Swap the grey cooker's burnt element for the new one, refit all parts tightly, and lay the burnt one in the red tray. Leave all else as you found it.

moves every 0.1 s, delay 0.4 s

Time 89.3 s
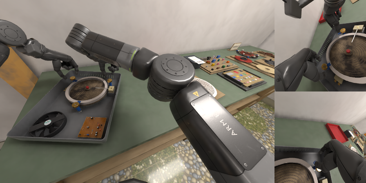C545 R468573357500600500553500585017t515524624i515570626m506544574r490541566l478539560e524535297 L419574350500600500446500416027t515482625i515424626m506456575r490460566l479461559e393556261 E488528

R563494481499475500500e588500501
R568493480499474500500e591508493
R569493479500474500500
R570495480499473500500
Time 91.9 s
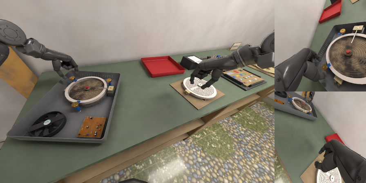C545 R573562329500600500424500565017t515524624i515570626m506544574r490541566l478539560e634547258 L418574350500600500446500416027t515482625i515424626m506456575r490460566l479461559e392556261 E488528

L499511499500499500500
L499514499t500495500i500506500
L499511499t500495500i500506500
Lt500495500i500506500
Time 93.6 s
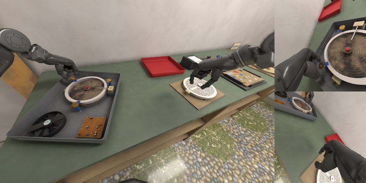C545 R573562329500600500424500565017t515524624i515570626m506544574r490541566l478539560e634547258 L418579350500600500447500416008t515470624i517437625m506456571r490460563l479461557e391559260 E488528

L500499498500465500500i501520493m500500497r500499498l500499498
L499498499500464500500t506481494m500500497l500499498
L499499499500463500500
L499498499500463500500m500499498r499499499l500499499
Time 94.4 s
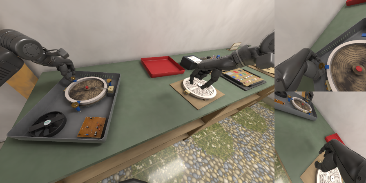C545 R573562329500600500424500565017t515524624i515570626m506544574r490541566l478539560e634547259 L418579350500600500507500400008t515470624i516438626m506456564r491460558l479459552e389558258 E488528

L499498499500498500500
Lr500498499
hold
Lt502490497i501510497r500499500
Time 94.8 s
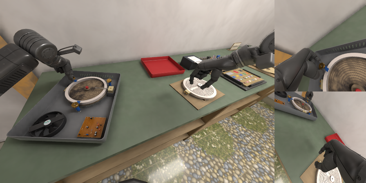C545 R573562329500600500424500565017t515524624i515570626m506544574r490541566l478539560e634547259 L418579350500600500544500410009t516470624i516438625m506455563r490459556l478459551e392557262 E488528

Lt500499500i500500501r500501500
Lt500501500i500499500
Lt500501500i500498500r500501500
Lt500501499i500498499
Lt500502500i500498500
Lt500505500i500495500m500501504r500500503l500501501
Lt500504500i499496500m500501506r500501503l500502505
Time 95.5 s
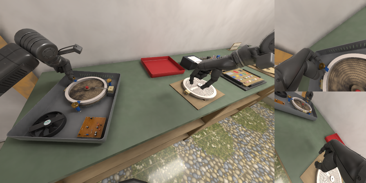C545 R573562329500600500424500565017t515524624i515570626m506544574r490541566l478539560e634547259 L418579350500600500545500410011t515472624i516437626m506455563r490458556l478458551e393556262 E488528

Lt500502500m500500507r500501507
Lm500500506l500501503
L501500500500496500500t500499500m500500505r500501504l501500502
L503500501500489500500m500501503r500500502
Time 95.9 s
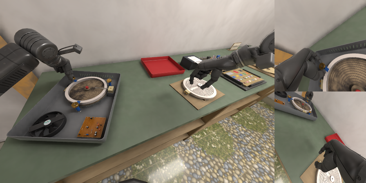C545 R573562329500600500424500565017t515524624i515570626m506544574r490541566l478539560e634547259 L418579350500600500545500411015t515475624i516433626m506456563r490458557l478459551e393556262 E488528

L504500503500484500500m500500502r500500502l500500502e512495511
L503499504500482500500m500500502l500500502
L501499505500482500500
R499498499 L500499505500482500500r500500501
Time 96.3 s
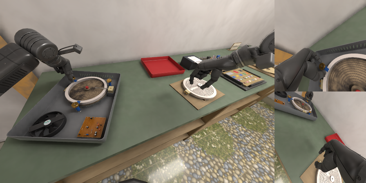C545 R573562329500600500424500565017t515524624i515570626m506544574r490541566l478539560e634547259 L418579350500600500546500411018t515477624i515430626m506456572r490460563l478461556e393556263 E488528

L499499505500481500500l500500501
L497499505500481500500
L496499505500482501500
L494499505500482501500
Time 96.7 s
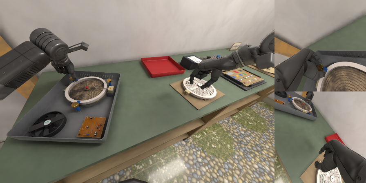C545 R573562329500600500424500565017t515524624i515570626m506544574r490541566l478539560e634547259 L419579352500600500566500424018t515476624i515430626m506457574r490460565l478461559e398555267 E488528

L495491503500486500500
L499477498
L506470484501501500500e496486498
L516477466501506500500e480490487
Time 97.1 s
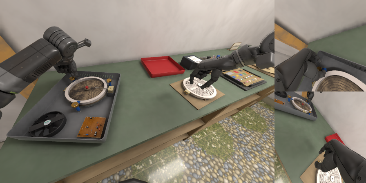C545 R573562329500600500424500565017t515524624i515570626m506544574r490541566l478539560e634547259 L419579355500600500583500444018t515476624i515430626m506457574r490460566l478461559e405553272 E488528

L522488451500509500500e469488479
L526496445500510500500e468481475
L527499442499511500500e472473474
L528499441499511500500e476468473
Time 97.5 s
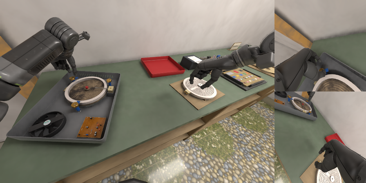C545 R573562329500600500424500565017t515524624i515570626m506544574r490541566l478539560e634547258 L419572354500600500589500454018t515476624i515430626m506457574r490460566l478461559e408549274 E488528

L527500442499511499500e483466475
L527501443498510499500e487468477
L523505451498509499500e492472481
L516512464499506499500e496481487
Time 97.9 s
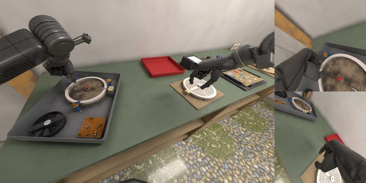C545 R573562329500600500424500565017t515524624i515570626m506544574r490541566l478539560e634547259 L429569334499600501582501443018t515476624i515430626m506457574r490460566l478461559e396542264 E488528

L509513479499504499500e498490493
L503507491e500495498
Le500499500
hold
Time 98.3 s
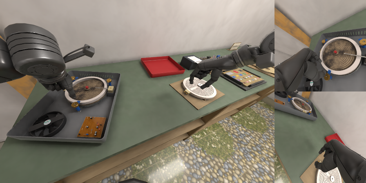C545 R573562329500600500424500565017t515524624i515570626m506544574r490541566l478539560e634547259 L440570312499600501574501432018t515476624i515430626m506457574r490460566l478461559e390529255 E488528

hold
L500509498
L500519498
L500517498
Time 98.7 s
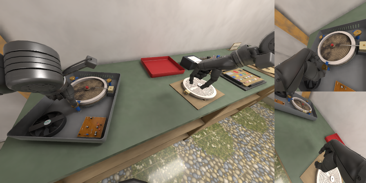C545 R573562329500600500424500565017t515524624i515570626m506544574r490541566l478539560e634547259 L442574307500600500571500430018t515476624i515430626m506457574r490460566l478461559e390526253 E488528

hold
hold
hold
L499499499t500496500i500506500
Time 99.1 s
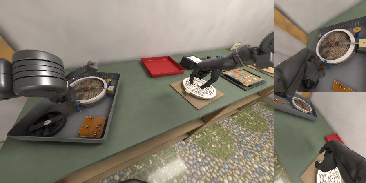C545 R573562329500600500424500565017t515524624i515570626m506544574r490541566l478539560e634547259 L442578307500600500571500430018t515476624i515430626m506457574r490460566l478461559e389528254 E488528

hold
Lt500496500i500506500
Lt500496500i500502499
Lt499500500i500503499
